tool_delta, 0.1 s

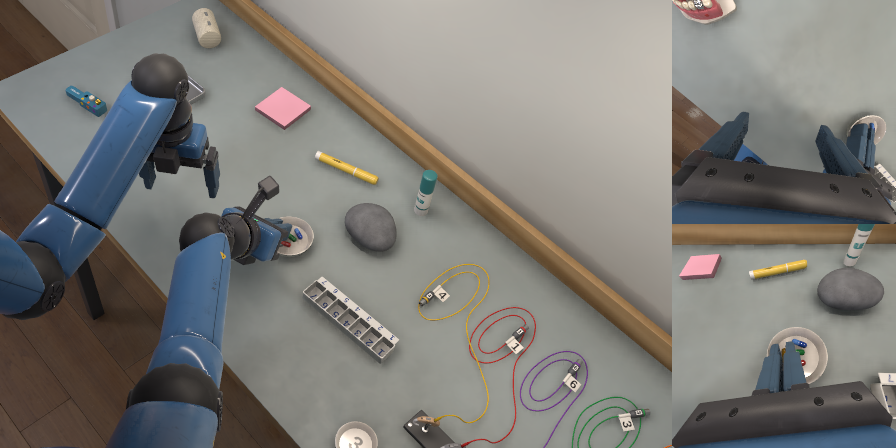R -14 1029 773, 44 67 60, 84 -7 -54, 7. L -175 966 811, 5 100 3, 99 -4 -15, 94. Camera 1053, 6 79 61, 100 -8 0

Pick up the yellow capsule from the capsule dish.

R502500498500500500498 L500500500
